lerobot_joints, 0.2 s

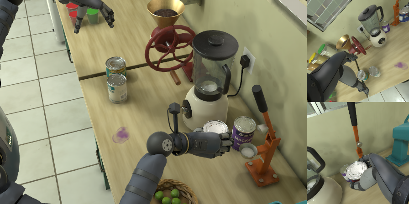R joints 54 36 -47 98 -163 59 -73, 713 -153 206, 58 58 -56, 76 -64 12, 67, tips 15 8 125, 21 89 125, 4 89 125, -13 86 122, -27 86 109. L joints 115 66 -73 119 88 -98 52, 450 275 370, 0 0 -100, -100 0 0, 96, tips 15 12 123, 21 -106 124, 4 -106 125, -13 -107 122, -28 -104 102. Torso joints 640. Camera 302 -777 1076, 23 66 -71, 95 -32 0
{"right_j1.pos": 53.5, "right_j2.pos": 35.6, "right_j3.pos": -46.7, "right_j4.pos": 98.5, "right_j5.pos": -163.0, "right_j6.pos": 59.4, "right_j7.pos": -72.5, "right_grip.pos": 69, "right_thumb_x.pos": 14.9, "right_thumb_y.pos": 7.6, "right_thumb_z.pos": 124.6, "right_index_x.pos": 20.7, "right_index_y.pos": 89.0, "right_index_z.pos": 125.5, "right_middle_x.pos": 3.5, "right_middle_y.pos": 89.2, "right_middle_z.pos": 125.1, "right_ring_x.pos": -13.1, "right_ring_y.pos": 86.3, "right_ring_z.pos": 121.8, "right_little_x.pos": -27.3, "right_little_y.pos": 86.1, "right_little_z.pos": 109.3, "left_j1.pos": 114.7, "left_j2.pos": 66.1, "left_j3.pos": -72.7, "left_j4.pos": 118.5, "left_j5.pos": 88.5, "left_j6.pos": -97.6, "left_j7.pos": 51.6, "left_grip.pos": 100, "left_thumb_x.pos": 15.1, "left_thumb_y.pos": 12.0, "left_thumb_z.pos": 123.1, "left_index_x.pos": 21.1, "left_index_y.pos": -105.7, "left_index_z.pos": 124.2, "left_middle_x.pos": 4.0, "left_middle_y.pos": -106.2, "left_middle_z.pos": 125.3, "left_ring_x.pos": -12.5, "left_ring_y.pos": -106.9, "left_ring_z.pos": 121.5, "left_little_x.pos": -28.1, "left_little_y.pos": -104.4, "left_little_z.pos": 102.2, "t1.pos": 639.9}

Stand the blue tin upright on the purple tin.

{"right_j1.pos": 65.6, "right_j2.pos": 31.7, "right_j3.pos": -59.9, "right_j4.pos": 89.2, "right_j5.pos": -163.9, "right_j6.pos": 59.7, "right_j7.pos": -62.7, "right_grip.pos": 54, "right_thumb_x.pos": 16.8, "right_thumb_y.pos": 44.6, "right_thumb_z.pos": 117.3, "right_index_x.pos": 20.3, "right_index_y.pos": 69.5, "right_index_z.pos": 124.5, "right_middle_x.pos": 3.9, "right_middle_y.pos": 76.6, "right_middle_z.pos": 123.9, "right_ring_x.pos": -12.6, "right_ring_y.pos": 82.0, "right_ring_z.pos": 121.7, "right_little_x.pos": -27.3, "right_little_y.pos": 86.6, "right_little_z.pos": 109.3, "left_j1.pos": 114.7, "left_j2.pos": 66.1, "left_j3.pos": -72.7, "left_j4.pos": 118.6, "left_j5.pos": 88.5, "left_j6.pos": -97.6, "left_j7.pos": 51.6, "left_grip.pos": 100, "left_thumb_x.pos": 15.1, "left_thumb_y.pos": 12.0, "left_thumb_z.pos": 123.1, "left_index_x.pos": 21.1, "left_index_y.pos": -105.7, "left_index_z.pos": 124.2, "left_middle_x.pos": 4.0, "left_middle_y.pos": -106.2, "left_middle_z.pos": 125.3, "left_ring_x.pos": -12.5, "left_ring_y.pos": -106.9, "left_ring_z.pos": 121.5, "left_little_x.pos": -28.1, "left_little_y.pos": -104.4, "left_little_z.pos": 102.2, "t1.pos": 640.5}
